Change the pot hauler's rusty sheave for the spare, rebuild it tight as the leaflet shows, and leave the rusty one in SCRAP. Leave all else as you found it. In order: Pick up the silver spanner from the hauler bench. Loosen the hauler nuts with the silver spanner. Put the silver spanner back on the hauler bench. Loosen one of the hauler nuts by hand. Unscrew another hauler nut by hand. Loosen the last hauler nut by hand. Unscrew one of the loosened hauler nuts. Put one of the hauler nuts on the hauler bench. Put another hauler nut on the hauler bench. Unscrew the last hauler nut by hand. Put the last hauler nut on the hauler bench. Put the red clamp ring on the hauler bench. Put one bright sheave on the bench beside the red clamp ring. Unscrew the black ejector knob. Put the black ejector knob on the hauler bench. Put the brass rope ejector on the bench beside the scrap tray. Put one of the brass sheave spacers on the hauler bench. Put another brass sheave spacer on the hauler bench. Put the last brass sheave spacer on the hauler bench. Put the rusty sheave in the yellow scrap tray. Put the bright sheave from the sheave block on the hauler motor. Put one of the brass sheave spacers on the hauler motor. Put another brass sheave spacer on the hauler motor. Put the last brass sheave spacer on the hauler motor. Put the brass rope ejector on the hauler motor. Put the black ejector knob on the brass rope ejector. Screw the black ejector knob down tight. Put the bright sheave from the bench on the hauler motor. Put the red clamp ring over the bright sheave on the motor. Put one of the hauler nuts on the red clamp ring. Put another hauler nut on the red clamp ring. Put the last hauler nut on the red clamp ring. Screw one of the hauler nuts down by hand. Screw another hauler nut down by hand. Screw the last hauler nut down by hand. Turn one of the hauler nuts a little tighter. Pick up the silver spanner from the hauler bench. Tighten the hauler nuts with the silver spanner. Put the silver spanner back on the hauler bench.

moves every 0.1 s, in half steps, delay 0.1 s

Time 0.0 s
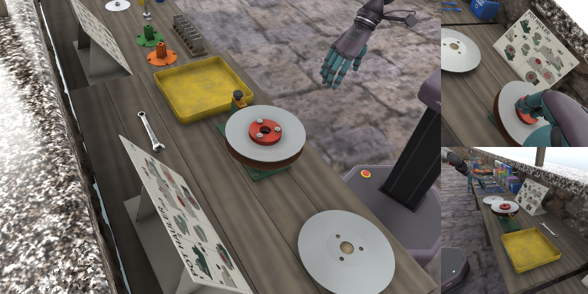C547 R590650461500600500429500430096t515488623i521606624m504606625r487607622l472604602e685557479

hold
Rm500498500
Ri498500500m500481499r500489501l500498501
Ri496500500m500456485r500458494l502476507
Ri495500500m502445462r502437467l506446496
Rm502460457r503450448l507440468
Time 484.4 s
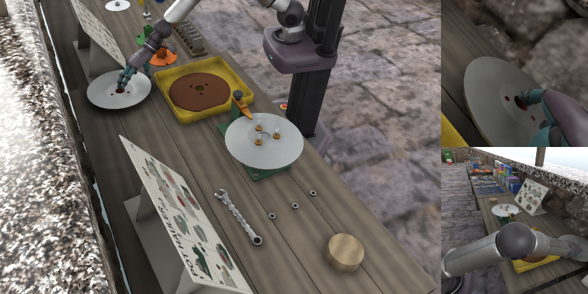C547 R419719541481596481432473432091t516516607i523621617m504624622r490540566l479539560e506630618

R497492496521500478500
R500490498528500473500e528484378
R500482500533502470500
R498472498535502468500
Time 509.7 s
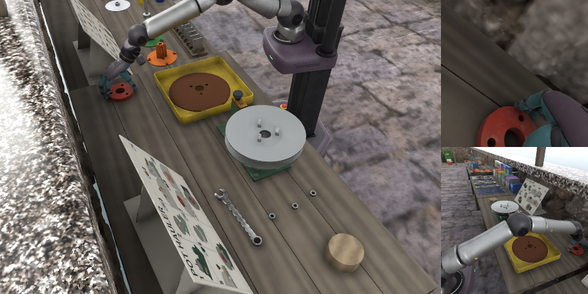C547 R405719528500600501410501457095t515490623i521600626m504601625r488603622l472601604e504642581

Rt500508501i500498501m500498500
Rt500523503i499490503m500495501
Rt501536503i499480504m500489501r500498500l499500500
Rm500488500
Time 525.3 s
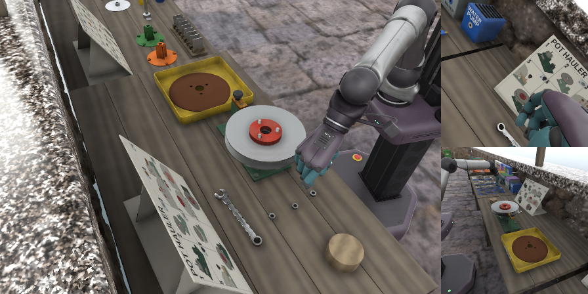C547 R555667381501600501429501429016t517525607i517569608m506543575r490540566l479539560e627609472

R408574556498510502500
R441612536498510502500
R469634522500510502500
R490646510500510500500
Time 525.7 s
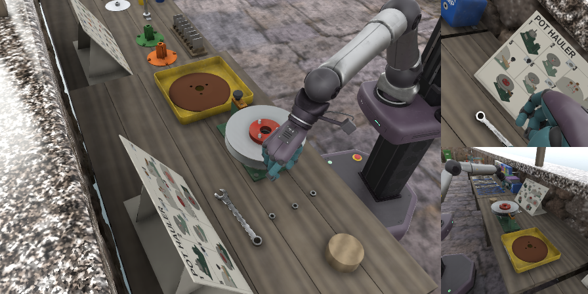C547 R539676390500600500426501433016t517525607i517569608m506543575r490540566l479539560e619612474

R497652505500510500500
R502648502498510500500
R502642502
R503620504498506502500
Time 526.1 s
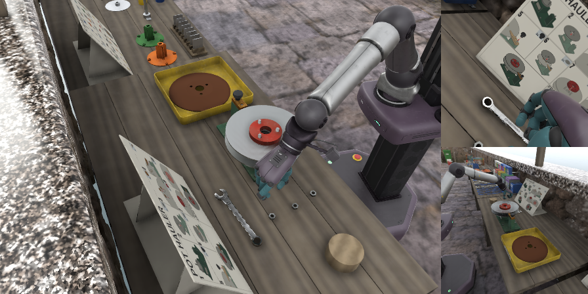C547 R538699391501600501422501437016t517525607i517569608m506543575r490540566l479539560e616617470

R503594504500506502500
R503562504
hold
hold
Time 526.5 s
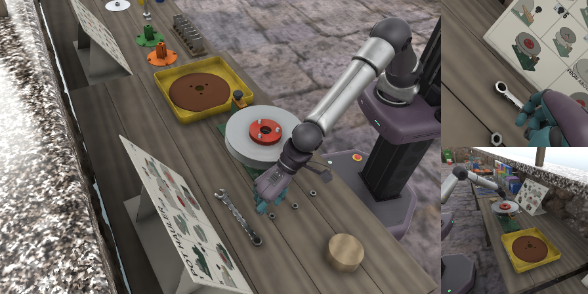C547 R538717391500600500420500440016t517525607i517569608m506543575r490540566l479539560e614622464

hold
hold
R506506497498506500500
R509514492498510500500
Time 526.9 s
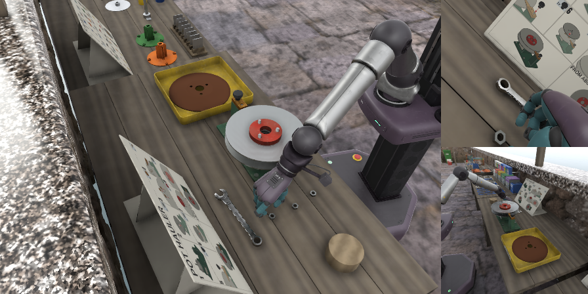C547 R538718391500600500420500440016t517525607i517569608m506543575r490540566l479539560e614622464

R512524488498514498500
R510528490500512500500
R507528495
R504524499500504500500
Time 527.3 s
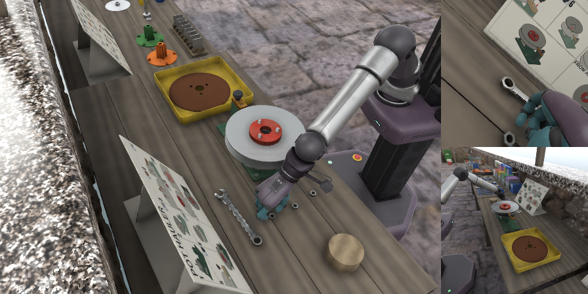C547 R539722389500600500416500446016t517525607i517569608m506543575r490540566l479539560e617625459

hold
R502508502
hold
hold
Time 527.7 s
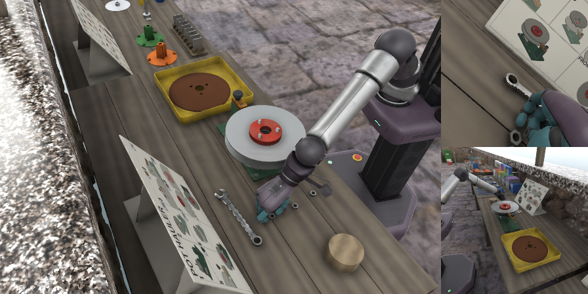C547 R539724389500600500416500446016t517525607i517569608m506543575r490540566l479539560e617626458

Rt501505500i501495500
hold
Ri500495500
Ri500495500
Ri501495500
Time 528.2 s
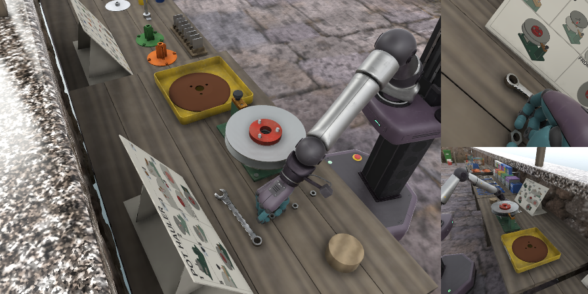C547 R540724389500600500416500446009t518530607i518564608m506543575r490540566l479539560e617626458

Rt500502499i501495500
Rt500503499i501495500
Rt500500499i500499499
Rt500503499i500497498m500500498r500500498l500500499
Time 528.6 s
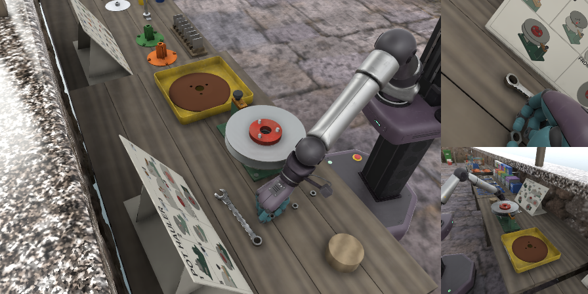C547 R539724389500600500416500446006t518531606i519559608m506543575r490540566l479539560e617626458

Rt500506498i500495497m500500497r500500497l501500497
R500498502t501506497i501494497m500500497r500500497
Rt500507497i501492497m500500497r500500497l501501497
Rm500500497r500500497
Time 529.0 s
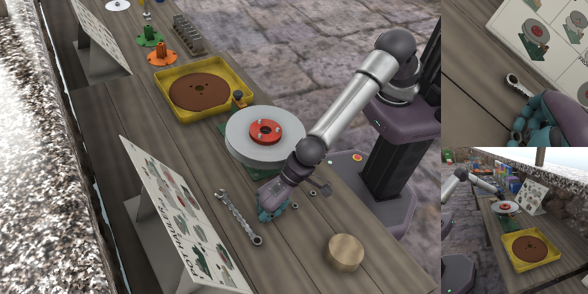C547 R540724389500600500416500446005t518532606i518560608m506543571r490540563l479539557e617626458

Rm500500497r500500497l500500498
Rm500500497r500500497l500500498
hold
Rm500500497r500501497l500501498
hold
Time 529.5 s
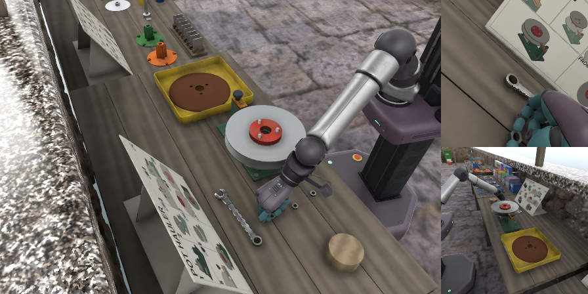C547 R539724389500600500416500446005t518532607i518560608m506543567r490540559l479540554e617626458

Rm500500497l500501498
Rm500501498r499501498
hold
R500496502
R500476502500502500500m500501499r500502499l500501499
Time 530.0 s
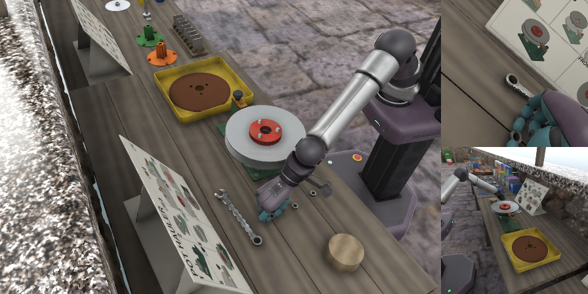C547 R539724389500600500416500446005t518532607i518560608m506544564r490541556l478541552e617626458

R500452502500504500500
R502416502500510500500
R502388502500516500500
R502366502500520500500
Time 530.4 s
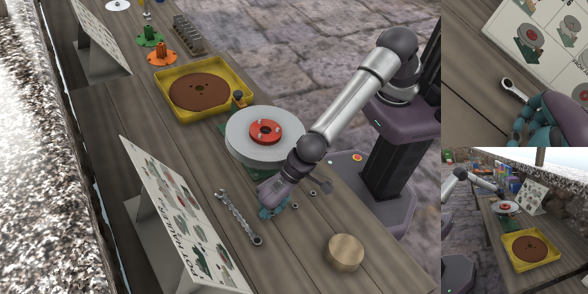C547 R539717389500600500414500449005t518532607i518560608m506545563r490543555l478542551e620622459

R503356504500522500500
R502354510500524500500
R499356520500524500500
R492376550500526500500
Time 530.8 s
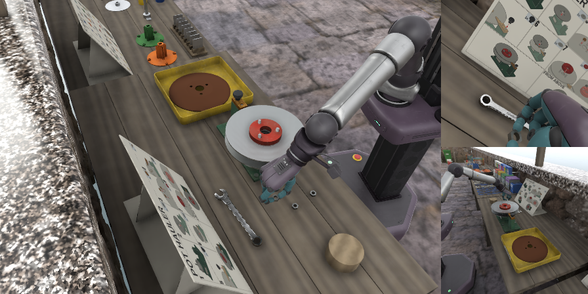C547 R539698389500600500409500458005t518532607i518560608m506545563r490543555l478542551e625617461

R488404583500528500500
R484440616500528500500
R481468635502526500500
R478486644502524500500
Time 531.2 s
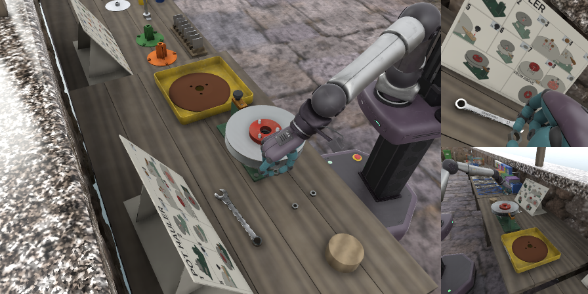C547 R537681402500600499404500473005t518532607i518560608m506545563r490543555l478542551e631609469

R478496646502524500500
R479498648500524500500
R479500648500524500500
R479498648500522500500
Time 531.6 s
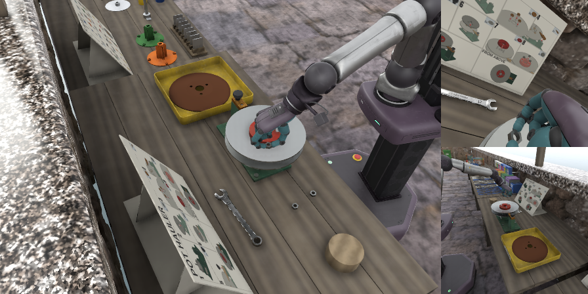C547 R534680424500600500401500485005t518532607i518560608m506545563r490543555l478542551e634604477

R479500648500522500500
R479504640500522500500
R483512625502522500500
R487526590502518500500i502491495
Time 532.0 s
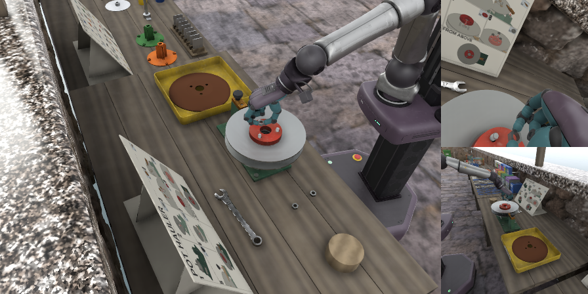C547 R531680443500600500400500496005t518532607i518560608m506545563r490543555l478542551e636601483

R493534552502514500500
R498532523
hold
hold
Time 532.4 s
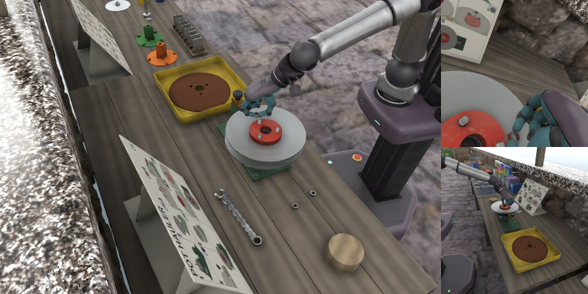C547 R530685455501600500400501504005t518532607i518560608m506545563r490543555l478542551e635601484

hold
hold
R502498502
R506500499499502504500
R510502496
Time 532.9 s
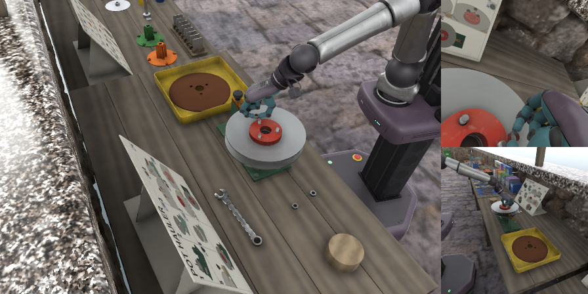C547 R530686455500600500400500505005t518532607i519560608m506545563r490543555l478542551e635601483

R513504496497504507500
R515504495497504507500
R513506496499504506500
R511508496499504506500
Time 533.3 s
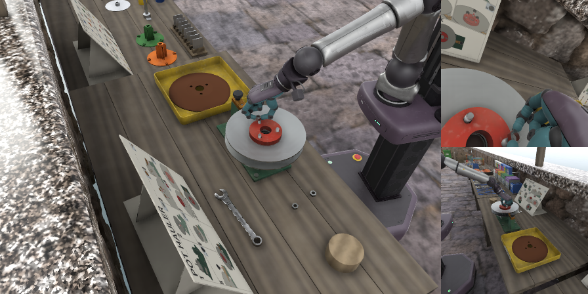C547 R532687453497600499400497507005t518532607i519560608m506545563r490543555l478542551e638600482

R508512499
R506514501
R502510502
hold
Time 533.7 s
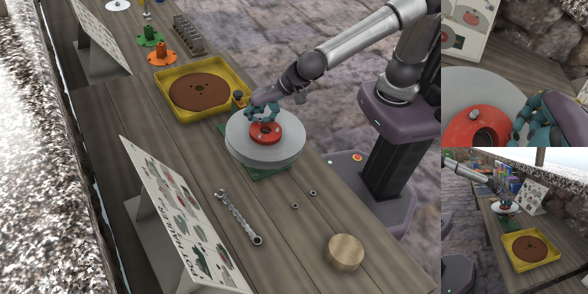C547 R532688453495600499400495508005t518532607i519560608m506545563r490543555l478542551e638601481

hold
R500498502t500505498
hold
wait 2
Ri501492495
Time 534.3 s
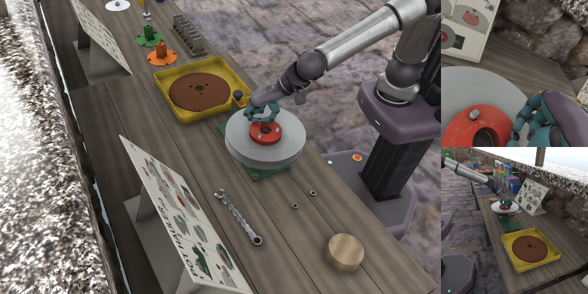C547 R532688453495600499400495508006t517532607i518560608m506545563r490543555l478542551e638601481

Rt500503499i500496498
Rt500499500i501500500
Rt500497500i500502500
Rt500495500i500505500
Rt500491501i499510499m500499503r500498502l500499502
Rt500495500i499508500m500498507r500499504l500499503
Ri499504500m500498507r500498507l501498506
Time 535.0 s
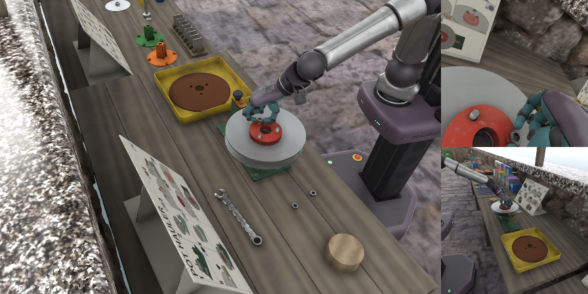C547 R532689453495600499400495508014t517526607i518565608m506545563r490543556l478542551e638601481

Rt499501499m500500506r500499506l501499503
Rm500500505r500500504
Rr500500502l500500502
R502486502500498500500m500500502r500500502
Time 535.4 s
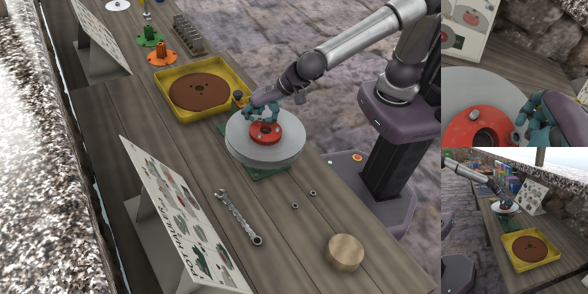C547 R532688453495600499400495508017t517524607i517569608m506543573r490541563l478540556e638601481

R503466504500496500500
R511452484500490500500r500500502l500500502
R526452453500482500500
R544464415500474498500
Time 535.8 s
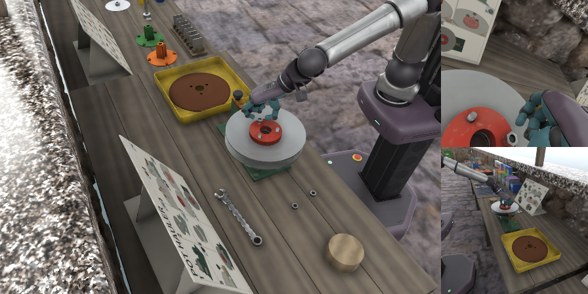C547 R533684452495600499400495506017t517524606i517569608m506543574r490541566l478540559e640599483

R556478389502470498500l501499501
R564490375502468498500
R567496369502468498500
R569498368500468498500
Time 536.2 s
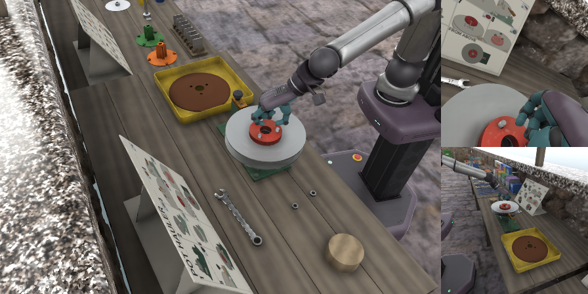C547 R539681438496600499400496492017t517524606i517569608m506543574r490541566l479539560e642599483

R567498369500468498500
R567502369500468498500
R567510369500466498500
R560538386502464498500
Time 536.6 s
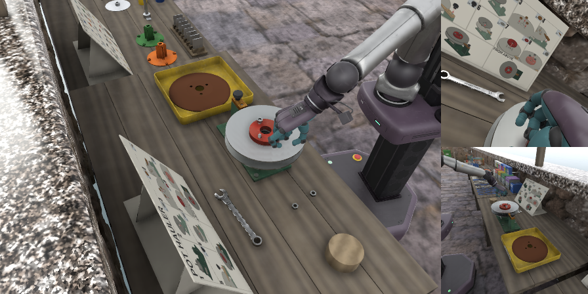C547 R549681417497600499403497475017t517524606i517569608m506543574r490541566l479539560e643600479

R547570409502462498500
R530606440502462498500
R517628469500464498500
R508636488500468498500
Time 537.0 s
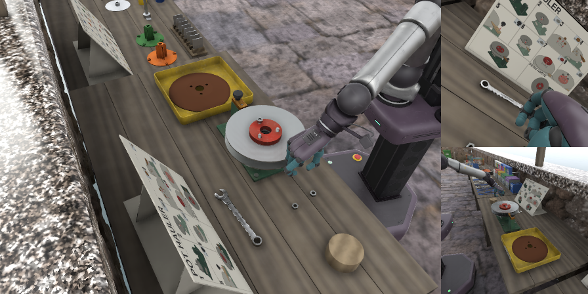C547 R557689401499600500410499457017t517524606i517569608m506543574r490541566l479539560e640604473

R504632499500470498500
R502614502500476498500
R502592502498482498500
R503562504498488498500
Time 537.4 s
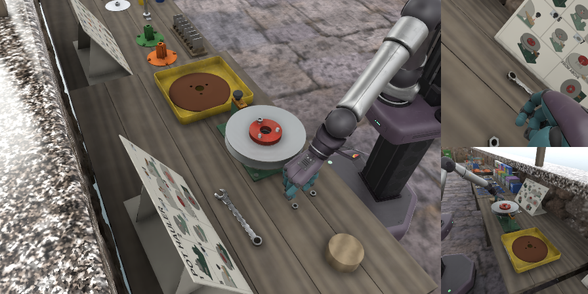C547 R558710399500600501418500442017t517524606i517569608m506543574r490541566l479539560e631609469

hold
R500512502
hold
hold
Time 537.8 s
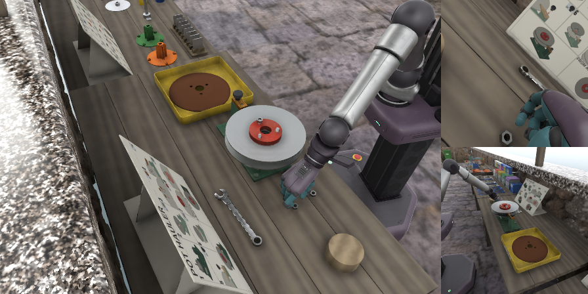C547 R558718399501600500421500438017t517524606i517569608m506543574r490541566l479539560e626611469

hold
R498512500500500502500
R495526497
R495534497
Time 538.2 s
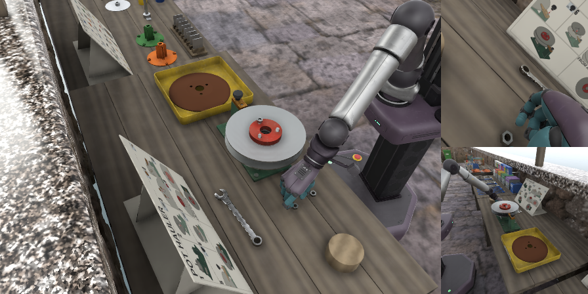C547 R558720399500600500421500438017t517524606i517569608m506543574r490541566l479539560e626612467

R497532496
R500520500
hold
hold
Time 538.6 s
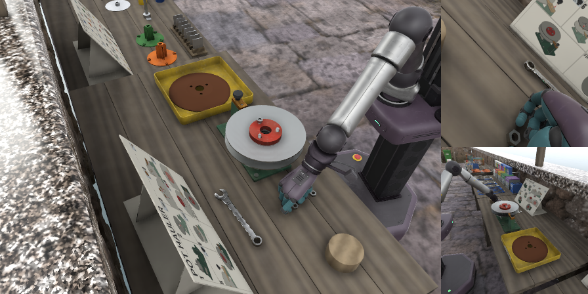C547 R557724398500600500422500438017t517524606i517569608m506543574r490541566l479539560e625614465

R502500502
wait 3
Rt501505500i501495500
hold
Ri501495500
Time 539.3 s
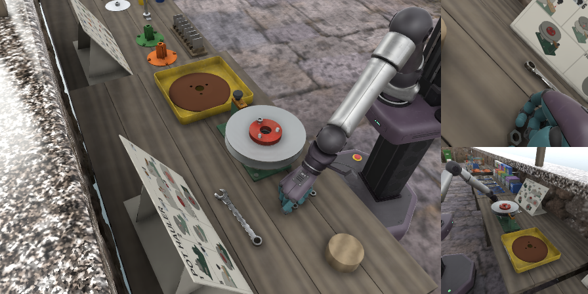C547 R557724398500600500421500438012t517528606i518565608m506543574r490541566l479539560e625614465

Rt500502500i500495500
Ri500495500
Rt500502500i500495500
Rt500503500i500495500
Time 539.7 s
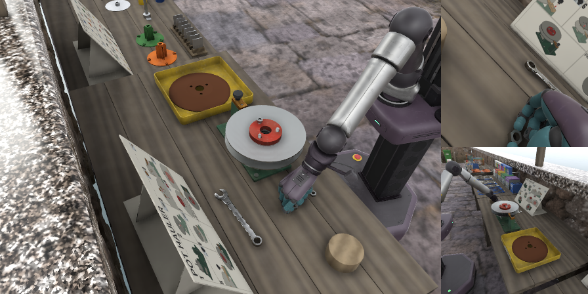C547 R557724398500600500421500438007t517530607i518561608m506543574r490541566l479539560e625615465

Rt500500499i500499500
Rt501502498i501498498m500500499r500500499l500500499
Rt501505497i501495497m500500497r500500497l500500497
Rt501506497i501494497l501500497
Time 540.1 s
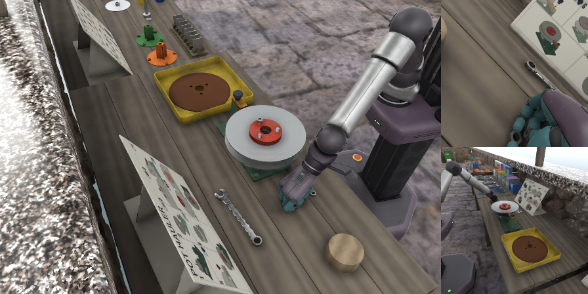C547 R557724398500600500421500438005t518531606i519559607m506543573r490541566l479539559e625614465

Rt500506497i501493497m500500497r500500497
Rt500506497m500500497r500500497l501501497
Rm500500497
Rm500500497r500500497l500500498
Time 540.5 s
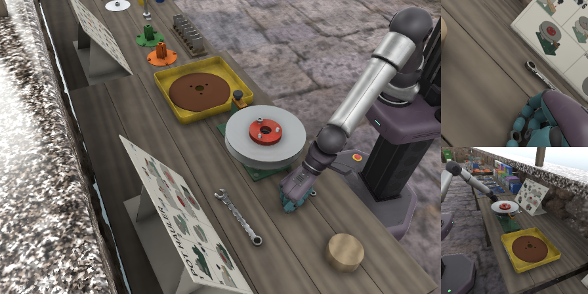C547 R557724398500600500421500438005t518532606i518560608m507543569r490541562l479540555e625614465

Rm500500497r500500497l500500498
hold
Rm500500497r500501497l500501498
hold
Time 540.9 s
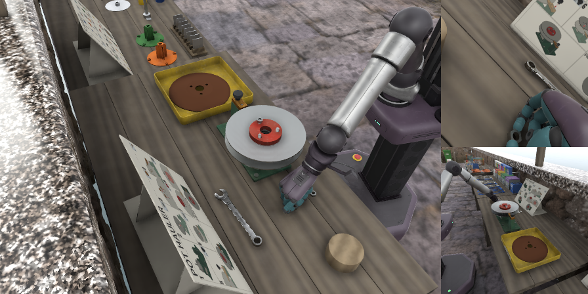C547 R557724398500600500421500438005t518532606i518560608m507543565r490541558l479540553e625614465

hold
R500474502m500501499r499501499l500501499
R500448502500498500500
R500410502500494500500
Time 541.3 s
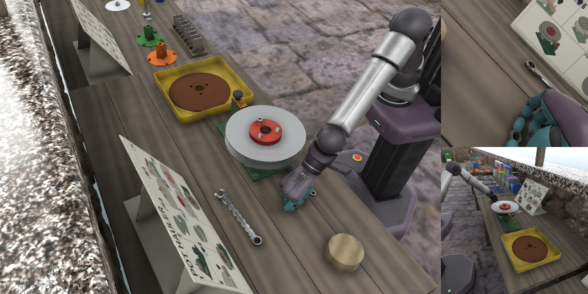C547 R557723398500600500421500438005t518532606i518560608m507544563r490542557l478541551e625614465

R502382502500490500500
R500362502500486500500
R501352504500484500500
R496348511500484500500
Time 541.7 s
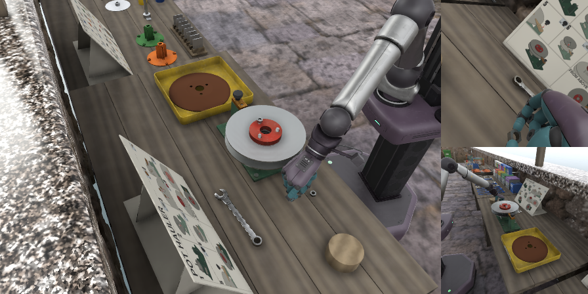C547 R557706398500600500425500434005t518532606i518560608m507544563r490542557l478541551e627609473

R488354524500482500500
R468380552500482500500
R447412582500482500500
R429448608500482500500
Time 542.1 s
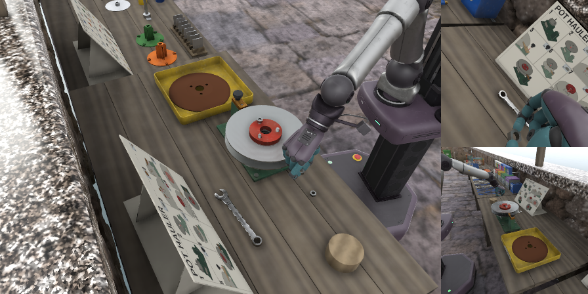C547 R553683404499600500432500427005t518532606i518560608m507544563r490542557l478541551e628603487

R419474619500482500500
R416490626500484500500t499505497m500501499r500501499
R416498626500484500500
R419502621500486500500
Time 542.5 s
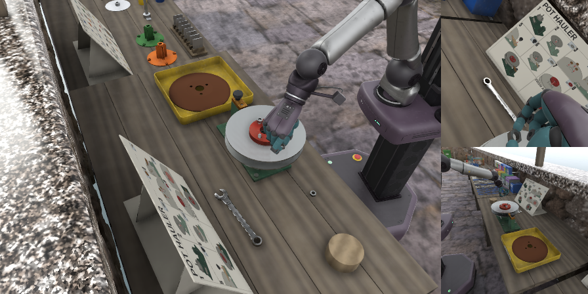C547 R542680420499600501438500422005t518532606i518560608m507545563r490542556l478541551e624602496

R428510610500486498500
R449524580500488500500
R470536550500490500500
R488532522
